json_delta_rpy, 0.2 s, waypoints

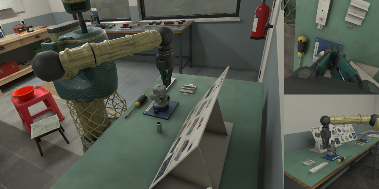R 710 -196 120, -1 0 -100, 100 -3 -1, 0. Camera 1048 -977 574, -46 73 -51, 88 46 -13

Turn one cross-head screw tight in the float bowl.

{"arm": {"position": {"x": -21.8, "y": 0.3, "z": -0.3}, "rotation": {"roll": -0.1, "pitch": -0.2, "yaw": 0.2}}}
